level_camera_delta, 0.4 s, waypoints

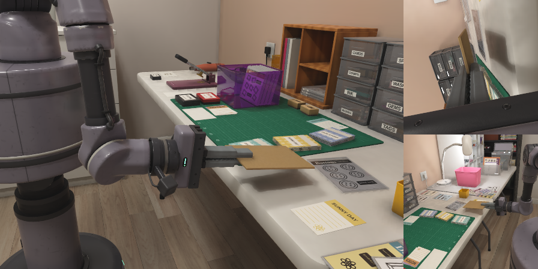R 90 273 581, 95 12 30, -11 99 -4, 3. Camera 1075, 1 37 93, 100 -2 0

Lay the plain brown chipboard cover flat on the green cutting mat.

R511473644494496517497
